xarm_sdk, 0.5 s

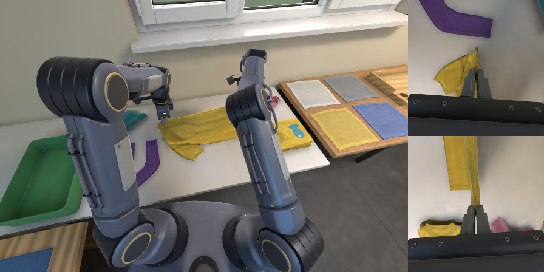R 634 -159 183, 0 1 -100, 94 35 1, 3. L 496 211 184, -4 12 -99, 94 35 1, 4. Base. Head 3 55. Camera 46 4 727, 57 3 -82, 5 -100 0
right.set_servo_cartesian([633.9, -159.4, 183.1, 179.7, -0.3, 110.3])
right.set_gripper_position(26)
left.set_servo_cartesian([495.7, 211.3, 184.3, 179.6, -7.5, 110.7])
left.set_gripper_position(32)
base.move(0.0, 0.0, 0.0)
head.move(2.9, 55.0)

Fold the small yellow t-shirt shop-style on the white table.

right.set_servo_cartesian([635.0, -159.2, 184.2, 179.7, -0.3, 110.3])
right.set_gripper_position(0)
left.set_servo_cartesian([496.0, 211.6, 185.4, 180.0, -7.4, 110.6])
left.set_gripper_position(44)
base.move(-0.1, -0.1, 0.0)
